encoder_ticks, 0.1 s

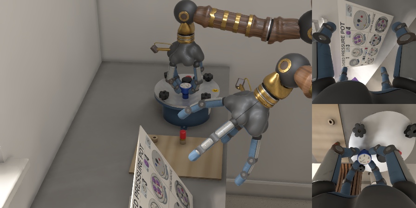R joints 16 2 4 96 0 -99 129, 529 -402 156, 0 0 -100, -86 -51 0, 46, tips 0 -32 178, 33 1 178, 0 34 179, -32 0 178. L joints 77 48 -131 126 -2 -70 119, 556 150 292, 64 -9 -76, -54 -76 -36, 195, tips 0 110 179, 110 0 179, 0 -110 179, -110 0 179. Torso joints 630. Base. Camera 810 1203 1078, -9 -85 -52, -99 12 -2
2232,2075,2093,3145,2047,926,3517,46,0,-32,178,33,1,178,0,34,179,-32,0,178,2929,2592,554,3484,2028,1256,3407,195,0,110,179,110,0,179,0,-110,179,-110,0,179,630,0,0,2048

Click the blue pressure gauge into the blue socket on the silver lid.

2232,2074,2093,3145,2047,926,3517,53,0,-36,179,38,0,179,1,37,179,-36,0,179,2930,2592,553,3484,2027,1256,3407,195,0,110,179,110,0,179,0,-110,179,-110,0,179,630,0,0,2048
